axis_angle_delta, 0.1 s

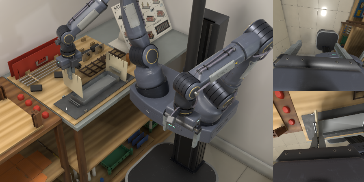R 322 -425 172, 0 0 -100, -100 9 0, 3. L 387 222 276, 0 0 -100, 0 -100 0, 110. Base. Camera 1134 625 1178, -59 -48 -64, -64 77 2

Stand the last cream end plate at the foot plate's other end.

right position: 1.8 1.9 -2.5; rotation: 0.03 -0.09 1.00 4.5; gripper: 0.0
left position: 0.0 0.0 0.0; rotation: -1.00 0.07 0.00 0.1
